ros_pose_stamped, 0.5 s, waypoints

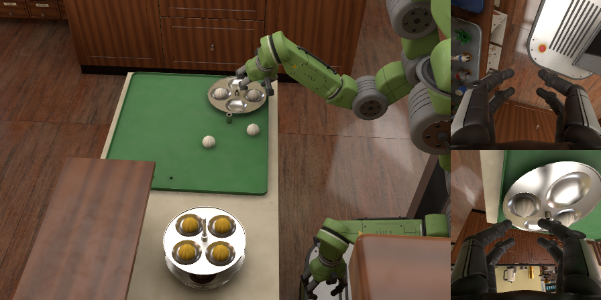R 463 -312 891, 25 -52 -82, 90 43 0, 42, tips 19 -30 146, 18 28 146, -18 28 147, -18 -28 147. L 213 187 560, 0 0 -100, -94 -34 0, 39, tips 18 27 147, 18 -27 147, -18 -27 147, -18 27 147. Base. Camera 397 997 1889, 8 -70 -71, -99 -12 1
right_pose: {position: {x: 0.4631, y: -0.3116, z: 0.8907}, orientation: {x: 0.508, y: 0.807, z: -0.159, w: 0.254}}
right_gripper: {position: 0.0418}
right_thumb: {thumb_x: 0.0186, thumb_y: -0.0302, thumb_z: 0.1462}
right_index: {index_x: 0.0184, index_y: 0.0276, index_z: 0.1461}
right_middle: {middle_x: -0.0184, middle_y: 0.0280, middle_z: 0.1467}
right_ring: {ring_x: -0.0184, ring_y: -0.0283, ring_z: 0.1466}
left_pose: {position: {x: 0.2127, y: 0.1872, z: 0.5600}, orientation: {x: 0.818, y: -0.575, z: 0.000, w: 0.000}}
left_gripper: {position: 0.0388}
left_thumb: {thumb_x: 0.0184, thumb_y: 0.0275, thumb_z: 0.1468}
left_index: {index_x: 0.0184, index_y: -0.0273, index_z: 0.1466}
left_middle: {middle_x: -0.0184, middle_y: -0.0273, middle_z: 0.1466}
left_ring: {ring_x: -0.0184, ring_y: 0.0274, ring_z: 0.1466}
base: {forward: 0.0000, left: 0.0000, turn_left: 0.000}

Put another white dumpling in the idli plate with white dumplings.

right_pose: {position: {x: 0.4577, y: -0.2226, z: 0.9053}, orientation: {x: 0.478, y: 0.825, z: -0.149, w: 0.261}}
right_gripper: {position: 0.0411}
right_thumb: {thumb_x: 0.0185, thumb_y: -0.0292, thumb_z: 0.1461}
right_index: {index_x: 0.0184, index_y: 0.0281, index_z: 0.1461}
right_middle: {middle_x: -0.0184, middle_y: 0.0290, middle_z: 0.1466}
right_ring: {ring_x: -0.0184, ring_y: -0.0289, ring_z: 0.1465}
left_pose: {position: {x: 0.2127, y: 0.1872, z: 0.5601}, orientation: {x: 0.818, y: -0.575, z: 0.000, w: 0.001}}
left_gripper: {position: 0.0392}
left_thumb: {thumb_x: 0.0184, thumb_y: 0.0277, thumb_z: 0.1468}
left_index: {index_x: 0.0184, index_y: -0.0279, index_z: 0.1468}
left_middle: {middle_x: -0.0184, middle_y: -0.0279, middle_z: 0.1468}
left_ring: {ring_x: -0.0184, ring_y: 0.0277, ring_z: 0.1468}
base: {forward: -0.0001, left: -0.0001, turn_left: 0.000}
